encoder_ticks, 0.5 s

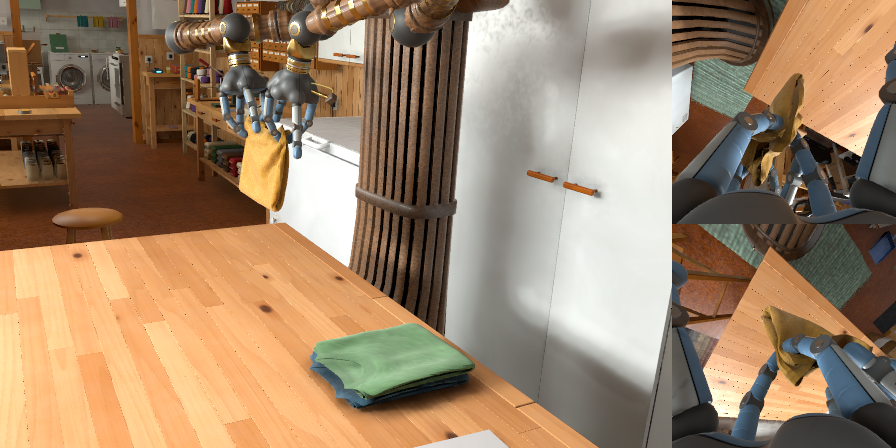R joints 33 81 -89 129 84 -82 21, 469 33 1147, -3 24 -97, 27 94 22, 195, tips 0 -142 158, 12 -1 176, 0 120 173, -12 1 175. L joints 69 105 -101 143 93 -55 -35, 446 195 1157, 4 -28 -96, 29 92 -25, 195, tips 0 151 152, 13 -1 178, 0 -121 173, -10 1 176. Torso joints 473. Base. Camera 1270 1726 1440, -52 -80 -28, -84 54 3
2426,2974,1031,3519,3003,1114,2286,195,0,-142,158,12,-1,176,0,120,173,-12,1,175,2836,3247,902,3680,3111,1419,1648,195,0,151,152,13,-1,178,0,-121,173,-10,1,176,473,0,0,2048

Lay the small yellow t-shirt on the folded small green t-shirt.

2425,2974,1031,3519,3003,1113,2286,195,0,-142,158,-1,0,168,0,120,173,0,0,168,2837,3247,902,3680,3112,1419,1647,195,0,151,152,0,0,170,0,-121,173,3,0,168,473,1,11,2048
